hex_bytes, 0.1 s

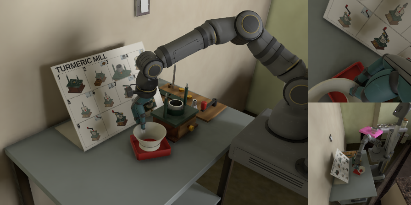R -13 529 754, 24 88 -41, -46 47 75, 0, tips 13 35 103, 18 42 105, 3 42 104. Base. Camera 640, 2 50 86, 100 -5 0

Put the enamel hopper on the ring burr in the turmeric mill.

7657CC7758017E67CEFFF800800800800800800800800800800800800
